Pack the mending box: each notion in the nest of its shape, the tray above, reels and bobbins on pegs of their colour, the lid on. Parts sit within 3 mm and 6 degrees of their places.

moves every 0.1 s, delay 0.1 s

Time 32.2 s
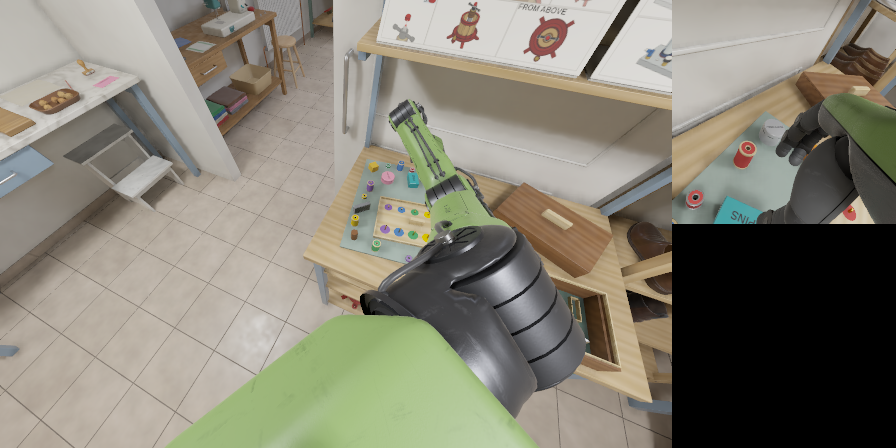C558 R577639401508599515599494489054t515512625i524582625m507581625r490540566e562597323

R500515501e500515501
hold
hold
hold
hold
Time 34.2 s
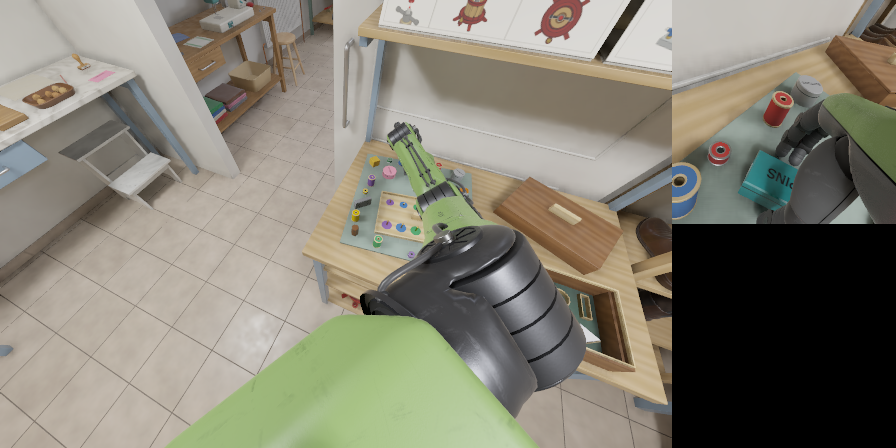C558 R576656402502599517600500494054t515512625i524582625m507581625r490540566e558601322

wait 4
Rt500505500i500495500m500495500
hold
Rt500506500i500495500m500495500
Rt500504500i500495500m500495500
Rt500504500i500495500m500495500
Rt500504500i500495500m500495500
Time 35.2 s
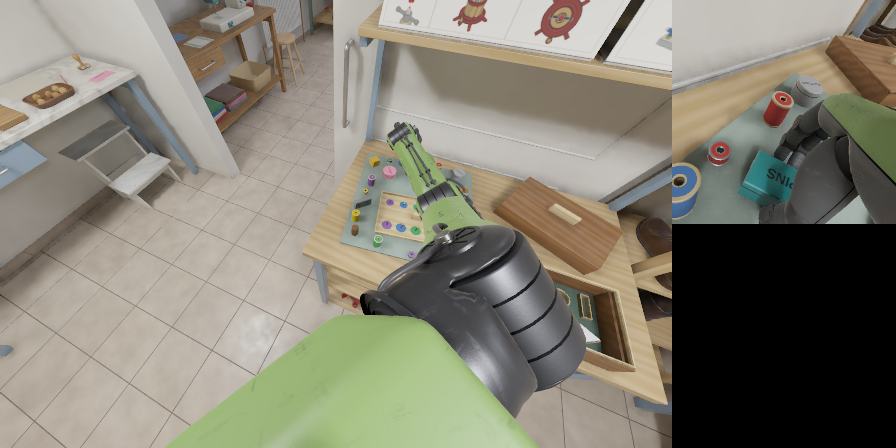C558 R576656402502599517600499494041t515519625i524575625m506574625r490540566e558601322

Rt500505500i500495500m500495500
Rt500505500i500495500m500495500
R499499500t500501500i500495500m500498500
Rt500505499i500499500
Rt500510498i499497499m500497499r500500498
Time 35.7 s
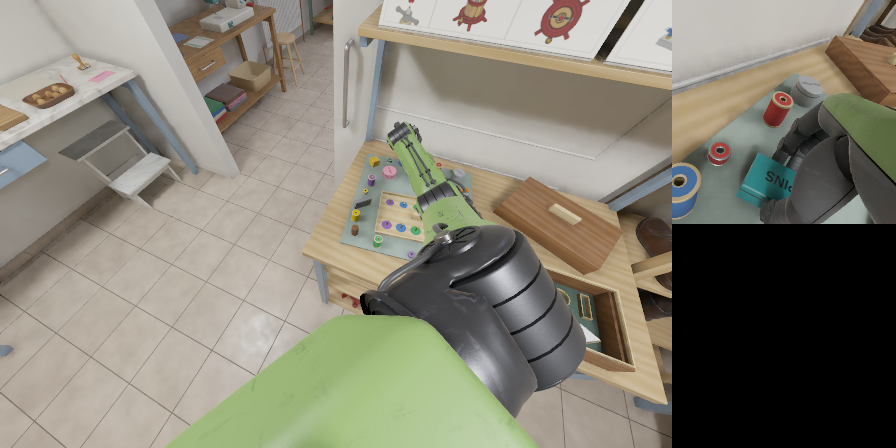C558 R576656402502599517600499494033t515521625i524569626m507570626r490540566e558601322

R499500500t501514497i499496499m500495498r500500497
R500500500
Rt501513497i500493498m499493498r500500497
Rr500500497
hold
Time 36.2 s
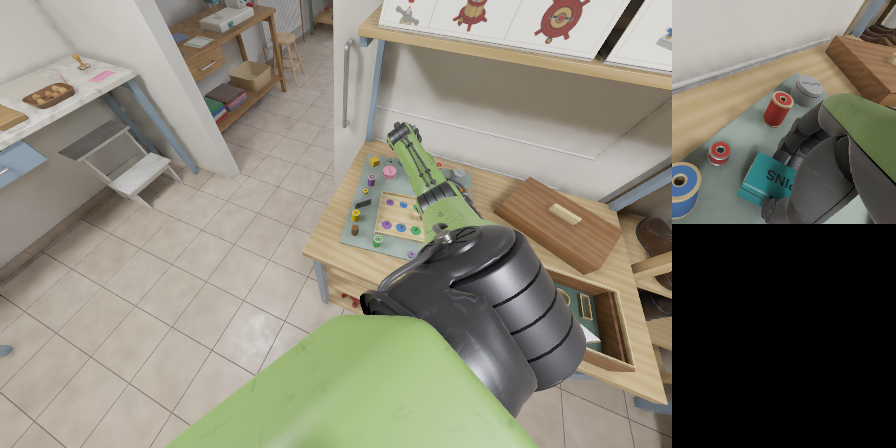C558 R576656402502599517600500494031t515523624i524570625m506570625r490541562e558601322

Rr500500497
R500497500
R500491500e500491500
R500482500i499494499m500494498r500501498e500483500
R499475500e501478500
